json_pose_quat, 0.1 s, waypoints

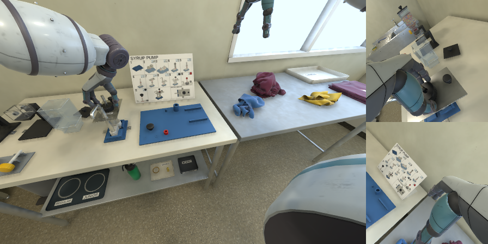R 601 -621 411, 0 0 -100, 100 0 0, 119, tips 21 -14 152, 30 130 154, 6 130 155. L 822 0 143, 0 -1 -100, -38 -92 1, 54, tips 22 -20 153, 34 -95 155, 9 -95 155. Base. Camera 221 -45 478, 62 -40 -68, -54 -84 0
{"right": {"position": [0.601, -0.621, 0.411], "rotation": [0.000, -0.707, -0.707, 0.002], "gripper": 0.119, "thumb": [0.021, -0.014, 0.152], "index": [0.030, 0.130, 0.154], "middle": [0.006, 0.130, 0.155]}, "left": {"position": [0.822, 0.000, 0.143], "rotation": [0.006, 0.981, -0.194, 0.002], "gripper": 0.054, "thumb": [0.022, -0.020, 0.153], "index": [0.034, -0.095, 0.155], "middle": [0.009, -0.095, 0.155]}, "base": [0.000, 0.000, 0.000]}

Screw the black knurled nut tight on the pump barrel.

{"right": {"position": [0.601, -0.620, 0.410], "rotation": [0.000, -0.707, -0.707, 0.000]}, "left": {"position": [0.820, -0.002, 0.144], "rotation": [-0.001, 0.991, 0.137, -0.001], "gripper": 0.055, "thumb": [0.021, -0.020, 0.153], "middle": [0.009, -0.096, 0.155]}}
